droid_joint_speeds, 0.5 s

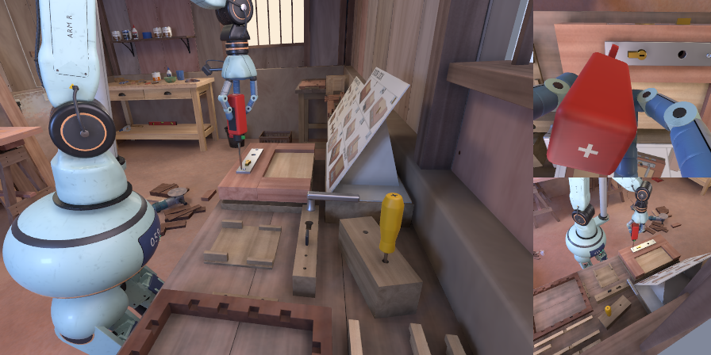R joints -28 -1 116 -4 59 -15, 321 166 247, -1 0 -100, 71 71 -1, 26, tips 0 -47 146, 10 3 147, 1 5 143. Torso joints 273. Base. Camera 333 -657 417, 5 91 -42, 100 -8 -6

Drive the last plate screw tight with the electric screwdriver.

[0.00, 0.00, 0.00, 0.00, 0.00, 0.00, 0.76, 0.000, 0.000, 0.000, 0.000, 0.000, 0.000, 0.000, 0.000, 0.000, 0.000, 0.000, 0.000, 0.000]
